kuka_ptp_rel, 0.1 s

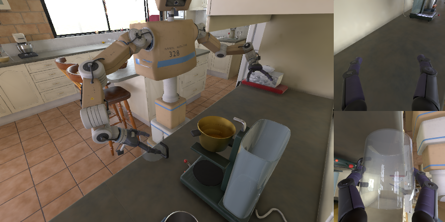R joints 36 71 -56 56 -71 50 -96, 314 -455 65, 23 75 -61, -96 29 0, 106, tips 0 -65 146, 0 58 147. L joints 19 52 2 82 -68 12 122, 481 365 169, 59 -67 -45, -76 -65 -4, 126, tips 0 75 146, 0 -74 147. Torso joints 632. Camera 734 -768 562, -60 59 -54, 71 70 -3

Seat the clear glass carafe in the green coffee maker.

R: GRIP(88.2)
R: SET_thumb({thumb_x 0.0, thumb_y 12.0, thumb_z 0.1})
R: SET_index({index_x 0.0, index_y -13.2, index_z -2.9})
